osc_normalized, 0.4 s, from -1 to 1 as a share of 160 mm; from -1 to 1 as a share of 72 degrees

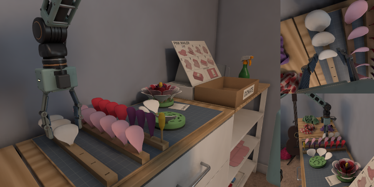R 611 171 880, -1 0 -100, 0 -100 0, 76. Base. Camera 75 369 1108, 69 -68 -25, -71 -70 -3

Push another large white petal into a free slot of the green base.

[0.000, -0.002, 0.025, 0.000, 0.000, 0.000, 0.08, 0.000, 0.000, 0.000]
